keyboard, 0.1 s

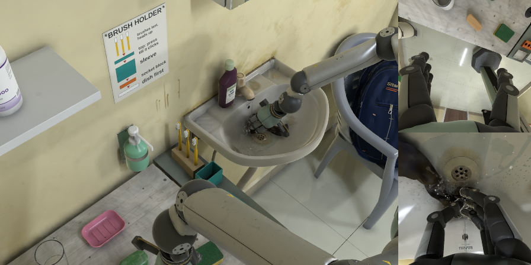R 232 1248 1141, -35 87 36, -71 0 -71, 0, tips 0 -8 145, 23 1 145, 0 9 149, -23 -3 145. L -30 921 383, 0 100 0, 53 0 85, 126, tips 0 76 145, 23 -74 147, 0 -74 147, -23 -74 147. Base. Camera 1259, 1 75 66, 100 -1 0

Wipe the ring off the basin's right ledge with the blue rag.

-
